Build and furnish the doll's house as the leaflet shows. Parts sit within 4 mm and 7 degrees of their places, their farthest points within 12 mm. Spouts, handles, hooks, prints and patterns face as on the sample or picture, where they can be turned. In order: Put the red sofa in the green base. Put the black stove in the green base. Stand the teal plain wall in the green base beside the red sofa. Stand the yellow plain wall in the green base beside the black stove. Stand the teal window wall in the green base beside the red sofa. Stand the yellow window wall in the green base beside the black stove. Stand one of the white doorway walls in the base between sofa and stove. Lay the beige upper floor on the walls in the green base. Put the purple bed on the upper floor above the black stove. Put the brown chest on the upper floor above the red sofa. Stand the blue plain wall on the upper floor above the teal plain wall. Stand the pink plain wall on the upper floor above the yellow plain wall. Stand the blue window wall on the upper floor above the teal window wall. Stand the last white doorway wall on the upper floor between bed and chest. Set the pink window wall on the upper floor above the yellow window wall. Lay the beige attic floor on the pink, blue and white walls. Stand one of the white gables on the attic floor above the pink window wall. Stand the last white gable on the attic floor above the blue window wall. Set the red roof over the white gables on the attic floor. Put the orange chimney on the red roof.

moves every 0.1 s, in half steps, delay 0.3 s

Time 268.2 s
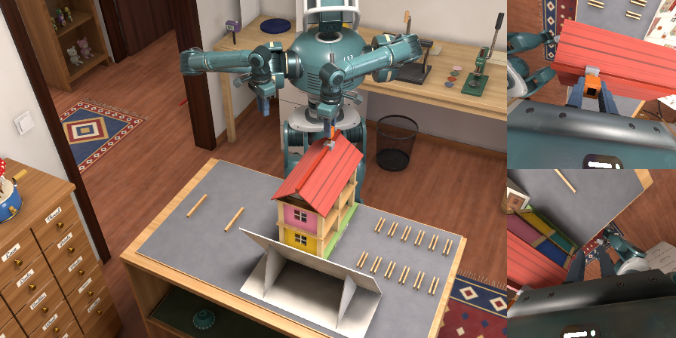C541 R492762628500600500450500587025e430729664 L546762590500600499450500413025e611708628

L502502499
L502504499502500499500
L502508499
L502510499499500498500
L502510499499500498500
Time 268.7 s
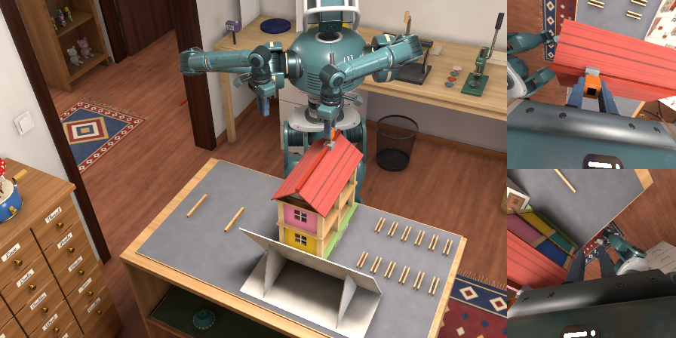C541 R492762628500600500450500587025e430729664 L546763589500600499450500413025e612708628

L500510500
L500510500
L500510500e498496501
L502512499
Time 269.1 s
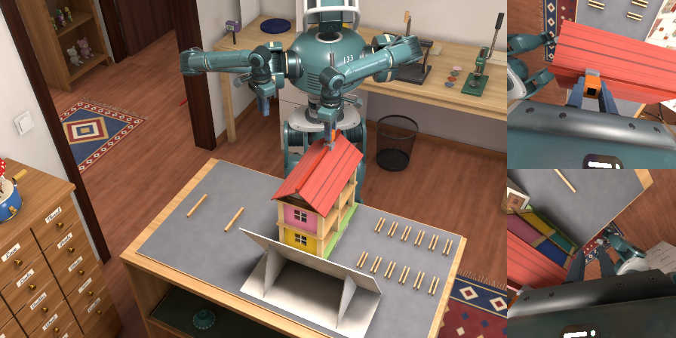C541 R492762628500600500450500587025e430729664 L547765589502600500450500413025e611709627

L502512499
L502514499
L502514499
L502514499
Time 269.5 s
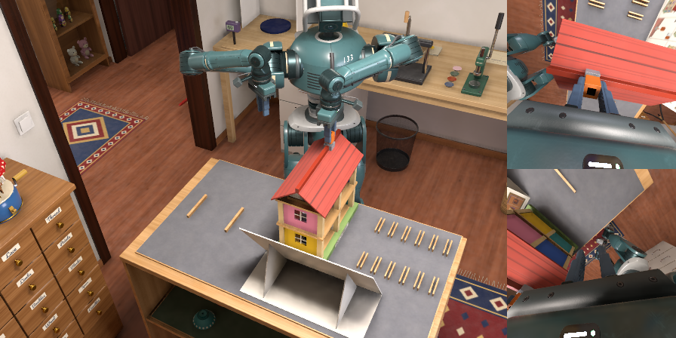C541 R492762628500600500450500587025e430729664 L546767589501600500450500413025e611709627

L502512499
hold
hold
L500500497500500500500
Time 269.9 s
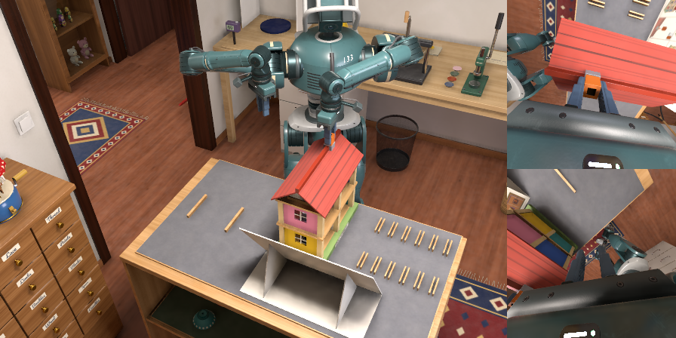C541 R492762628500600500450500587025e430729664 L546769589501600500450500413025e612709627

hold
hold
L500502500
L500502500500500500513
hold
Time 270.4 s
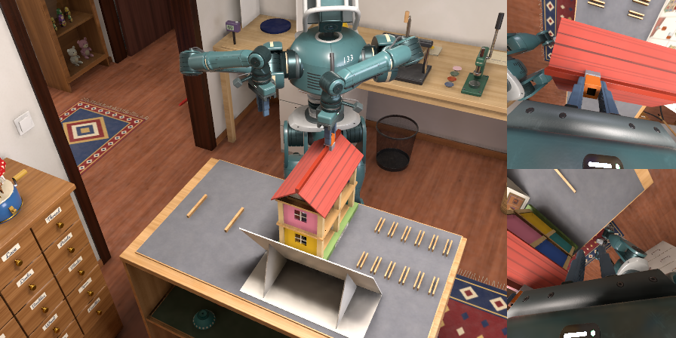C541 R492762628500600500450500587025e430729664 L546769589501600500450500413025e612710627

hold
hold
L500498500
L500492500
L500484500
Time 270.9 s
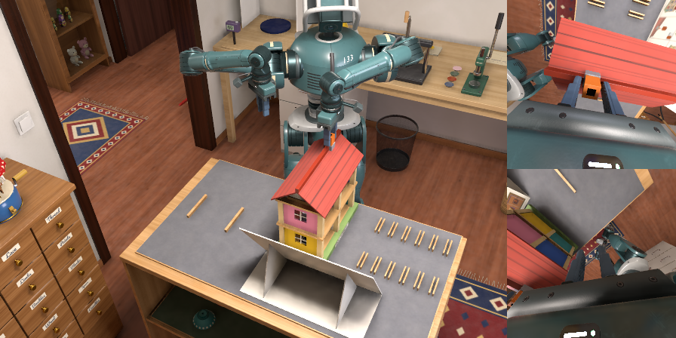C541 R492762628500600500450500587025e430729664 L547769589501600500450500413038e612710627

L501466504
L503448508500500497522
L515448524
L529462546500500500500
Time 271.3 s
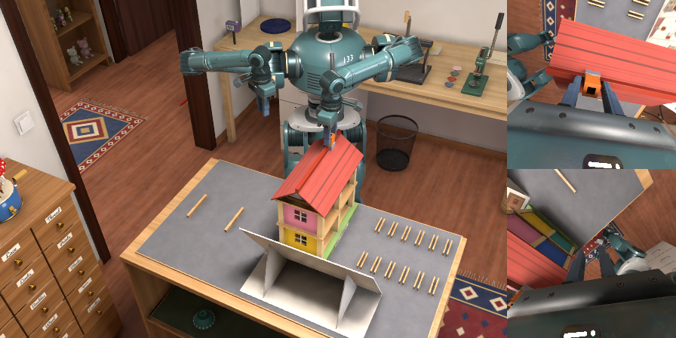C541 R492762628500600500450500587025e430729664 L547767589501600500450500413038e612709627

L546482565
L556498578
L559506583
L558506584
